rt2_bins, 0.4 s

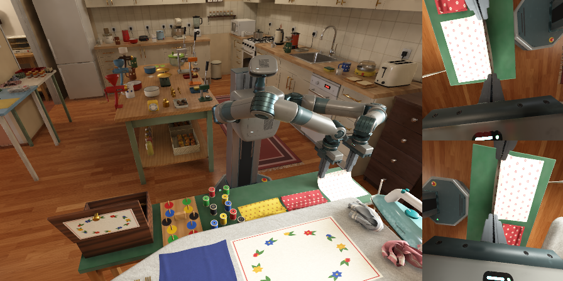R 543 124 860, 0 0 -100, 100 -3 0, 2. L 545 285 860, 0 -1 -100, -100 2 0, 2. Base. Camera 1228 -625 1633, -81 22 -54, 28 96 -3

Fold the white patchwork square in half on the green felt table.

0 155 127 131 128 128 128 255 155 128 131 128 128 128 255 128 128 128
